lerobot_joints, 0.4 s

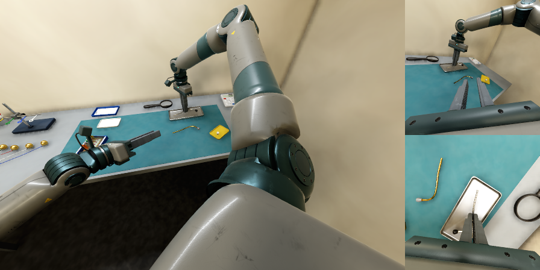R joints -52 126 15 77 126 -60 107, 579 -619 26, -5 1 -100, 94 -34 -5, 4. L joints 73 12 -86 109 -112 22 -145, 463 -291 149, -6 -96 -27, -88 -7 46, 26. Torso joints 604. Camera 100 -71 529, 38 -59 -71, -84 -54 0
{"right_j1.pos": -52.0, "right_j2.pos": 125.7, "right_j3.pos": 15.4, "right_j4.pos": 77.1, "right_j5.pos": 125.8, "right_j6.pos": -60.3, "right_j7.pos": 107.3, "right_grip.pos": 3, "left_j1.pos": 73.0, "left_j2.pos": 11.9, "left_j3.pos": -85.7, "left_j4.pos": 109.3, "left_j5.pos": -111.6, "left_j6.pos": 21.8, "left_j7.pos": -145.2, "left_grip.pos": 20, "t1.pos": 604.2}

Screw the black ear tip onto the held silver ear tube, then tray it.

{"right_j1.pos": -53.0, "right_j2.pos": 125.6, "right_j3.pos": 15.6, "right_j4.pos": 77.0, "right_j5.pos": 125.8, "right_j6.pos": -59.4, "right_j7.pos": 107.4, "right_grip.pos": 0, "left_j1.pos": 73.0, "left_j2.pos": 11.9, "left_j3.pos": -85.7, "left_j4.pos": 109.4, "left_j5.pos": -111.6, "left_j6.pos": 21.8, "left_j7.pos": -145.2, "left_grip.pos": 20, "t1.pos": 604.2}
